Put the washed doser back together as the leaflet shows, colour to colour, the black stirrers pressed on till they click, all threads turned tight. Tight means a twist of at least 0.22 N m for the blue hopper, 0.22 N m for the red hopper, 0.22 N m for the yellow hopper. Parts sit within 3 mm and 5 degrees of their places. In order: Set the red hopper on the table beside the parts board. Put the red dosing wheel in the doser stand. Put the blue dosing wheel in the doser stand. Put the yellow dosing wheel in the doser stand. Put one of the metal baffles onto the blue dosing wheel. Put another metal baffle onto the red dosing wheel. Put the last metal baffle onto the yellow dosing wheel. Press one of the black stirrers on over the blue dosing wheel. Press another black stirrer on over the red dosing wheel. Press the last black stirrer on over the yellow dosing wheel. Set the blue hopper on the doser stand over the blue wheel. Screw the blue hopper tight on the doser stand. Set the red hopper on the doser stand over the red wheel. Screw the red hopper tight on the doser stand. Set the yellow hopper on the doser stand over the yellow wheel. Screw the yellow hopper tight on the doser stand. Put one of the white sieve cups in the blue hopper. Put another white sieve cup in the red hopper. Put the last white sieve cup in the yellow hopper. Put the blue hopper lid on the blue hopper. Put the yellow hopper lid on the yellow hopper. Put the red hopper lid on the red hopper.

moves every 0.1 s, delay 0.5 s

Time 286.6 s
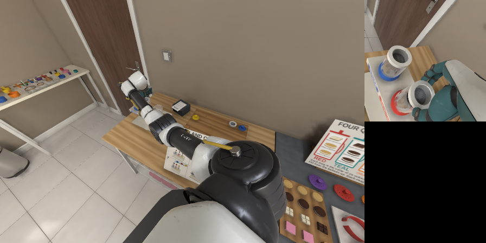C547 R437626418500600500485500599050t515515624i524581626m506581625r490543556l478542551e483592327 E451547

R500501498t499500500i500499500m500499500
Rt500498500i500502500m500502500
Rt500496500i500504500m500504500
Rt500493500i500506500m500506500r500499502l500499501
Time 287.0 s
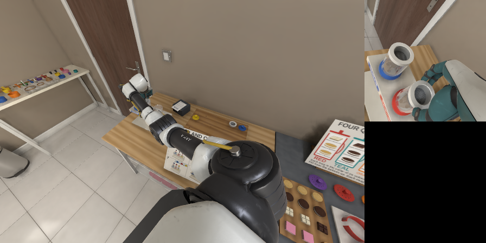C547 R437629418500600500485500599050t515515624i524581626m506581625r490543556l478542551e484592326 E451547

Rm500506500r501496503l500500503
Rt500496500i500502500m500502500r500499505l500499503
Rr500499503l501498506
Ri500499500r500501505
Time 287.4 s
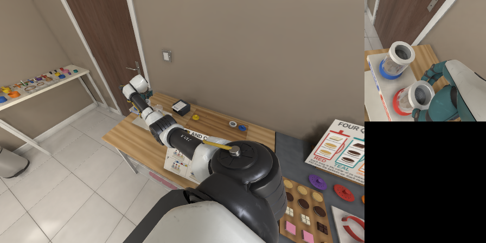C547 R437630418500600500485500599054t515513624i524582625m506582625r490543556l478542551e484593326 E451547

R502498498r500499505l500500503
Rr500499505l500500502
R502498499r500500502
R501498499r500500501
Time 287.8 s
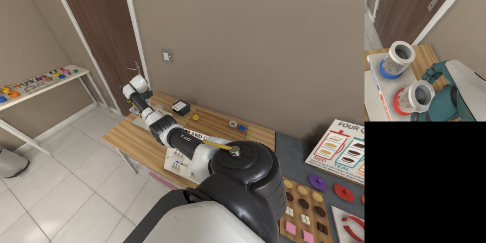C547 R437630418500600500485500599065t515507624i524587625m506587625r490541560l478541554e484593326 E451547

Rl501500501
hold
R500497498
R500491498
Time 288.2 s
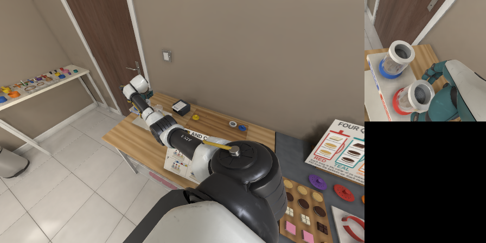C547 R438630418500600500485500599065t515507624i524586625m506587625r490540565l478540558e484593326 E451547

R501483498
R505476499
R513474499500501500500t500498500i500502500m500502500
R529474501500502500500
R544477503500503500500
R555484505500503500500
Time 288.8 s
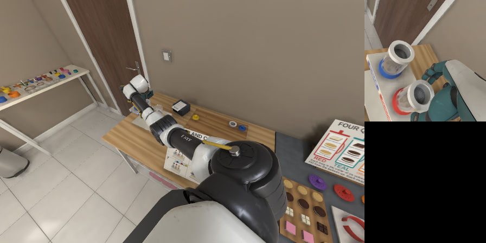C547 R438630418500600500485500599065t515507624i524586625m506587625r490540566l479539559e484593326 E451547

R559490505500503500500
R561495505500504500500
R561498505500504500500
R561500505500505500500
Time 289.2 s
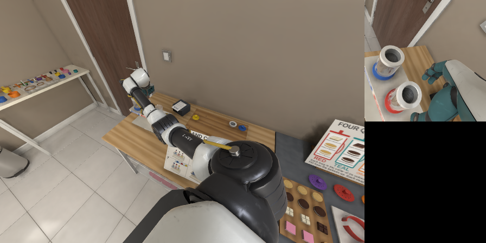C547 R443620419500600500486500599067t515506624i524588625m506588625r490540566l479539559e487594328 E451547

R561502505499505499500
R559504505499506499500
R560506504500506500500
R559511503500507500500
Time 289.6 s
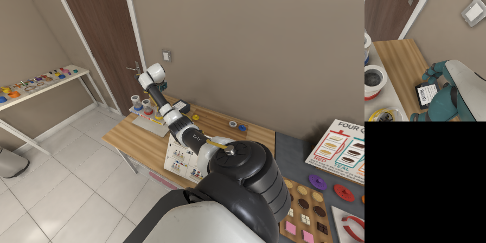C547 R465616422500600501490499600068t515505624i524588625m506589625r490540566l479539559e503600332 E451547

R558516502500508500500
R554522501500509500500
R553527500500510500500
R550530499500511500500
